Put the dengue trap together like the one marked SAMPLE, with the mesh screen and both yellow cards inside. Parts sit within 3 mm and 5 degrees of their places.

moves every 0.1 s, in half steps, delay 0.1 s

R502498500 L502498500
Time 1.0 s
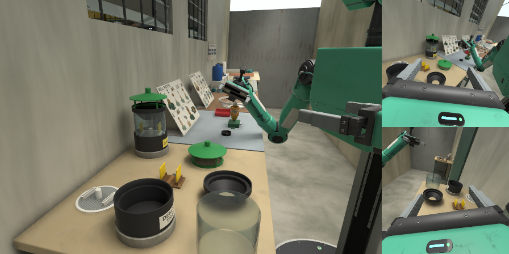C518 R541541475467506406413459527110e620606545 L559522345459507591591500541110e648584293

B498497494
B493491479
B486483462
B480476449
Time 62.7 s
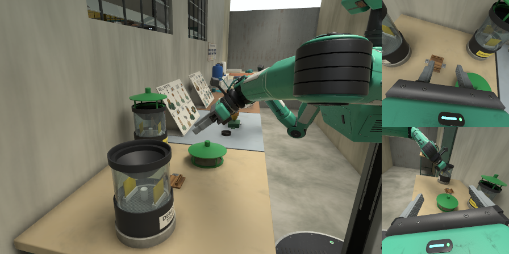C518 R564541514448506415421459546110e657606564 L506564438423563509513501599052e553507346

L558546584502510502500
L558546582502510500500
L553542576502510500500
L547538568502510502500
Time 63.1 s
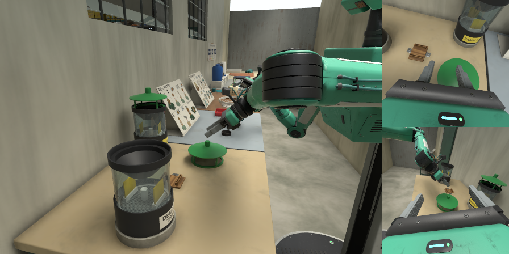C518 R564541514448506415421459546110e656606564 L517574457423562515520500598052e546514363

L534528551500508502500
L523518531
L511506512
L504500502
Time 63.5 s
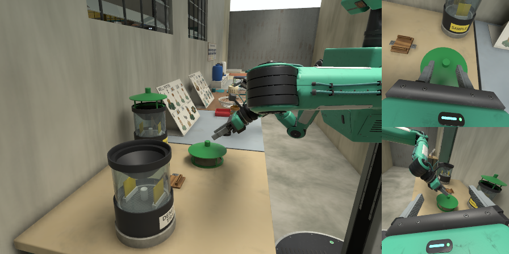C518 R564541514448506415421459546110e656606564 L524580467423561519524501597052e544518371

hold
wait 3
L502498496
hold
hold
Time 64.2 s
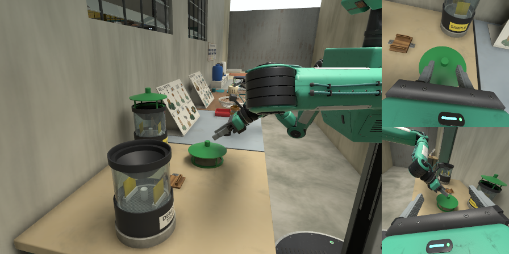C518 R564541514448506415421459546110e656606564 L523580467423562519524501597052e544518371

hold
L494506498502502500500
L488514501
L478522503
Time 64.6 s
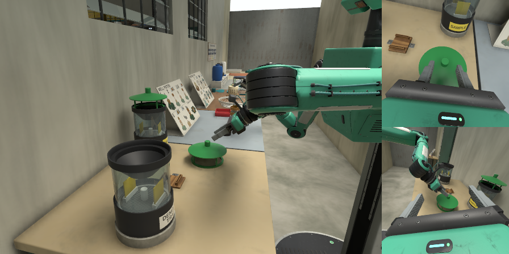C518 R564541514448506415421459546110e656606564 L522581467424561520525500597052e544519370

L474528507
L474528507
L478522505
L484516503
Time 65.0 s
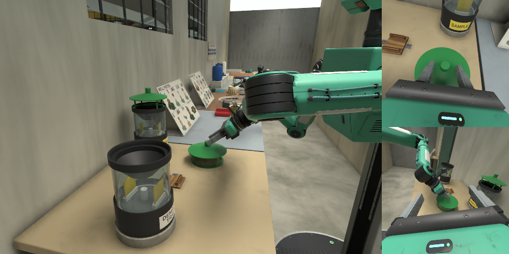C518 R564541514448506415421459546110e656606564 L517587468424561520525500597052e544521371

L488512501
hold
L500500498
hold
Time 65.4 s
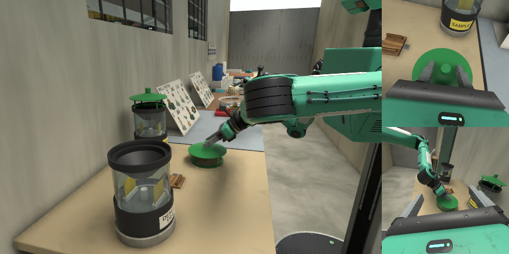C518 R564541514448506415421459546110e656606564 L514589469424561520525500597052e544523372

L502498498500500500460
L502498498500500500460
L502498498500500500460
L502498498502500500476
hold
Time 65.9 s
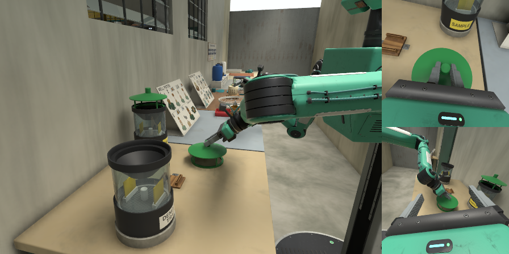C518 R564541514448506415421459546110e656606564 L514589469424562520525500597023e544523372

hold
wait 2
L502488498500500500500
L502474498
L500454498
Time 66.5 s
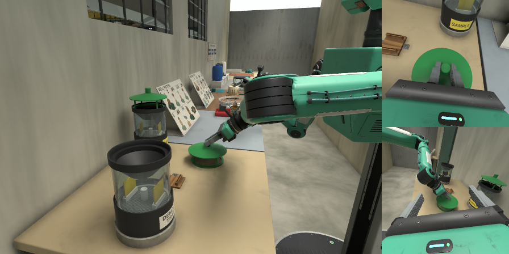C518 R564541514448506415421459546110e656606564 L514588469424562520525500597023e544522371

L500444500
L502450500e502466500
Re498500500 L504466498
L502480498
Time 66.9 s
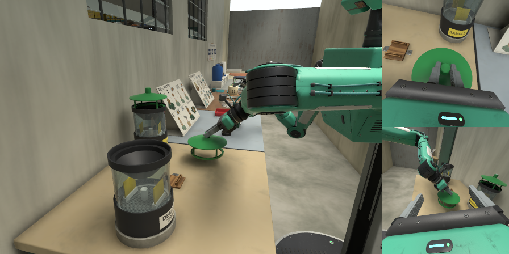C518 R564541514448506415421459546110e656607565 L515578469424562520525499597023e544515370

hold
hold
hold
L498488492
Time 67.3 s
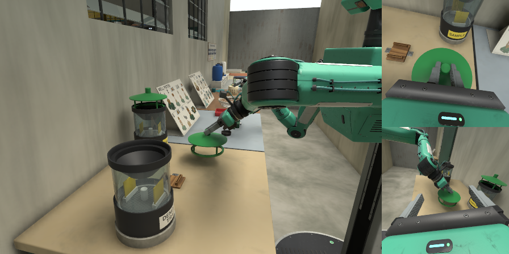C518 R564541514448506415421459546110e656606564 L514577469424562520525499597023e544514370

L495476480
L488458462
L482444447500502500500
L473434435
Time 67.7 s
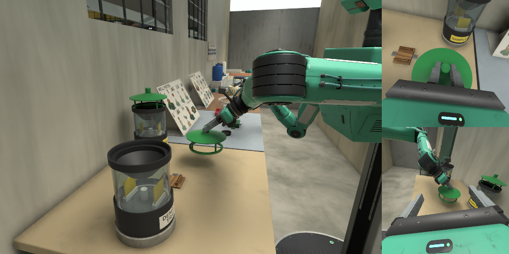C518 R564541514448506415421459546110e656606564 L512569462424562521526500597023e547509362

L469432427500502500500
L465432425
L465434427
L465434427500502500500
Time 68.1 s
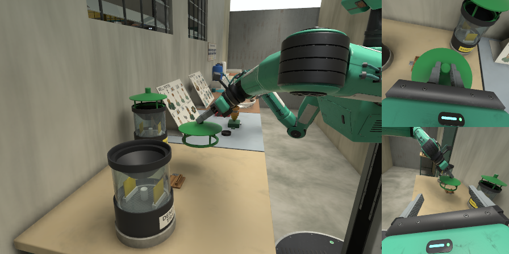C518 R564541514448506415421459546110e656606564 L504554446424562521527500596023e555501344

L463434428
L463432424500502502500
L463434426
L463436424
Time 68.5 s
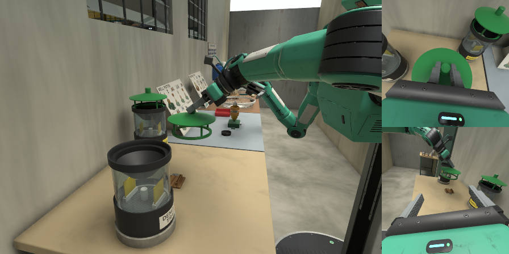C518 R564541514448506415421459546110e656606564 L496540430424561523529500596023e565497329

L463440424500502500500
L461442422e542488456
L461446420e538490462
L458452416e537498464
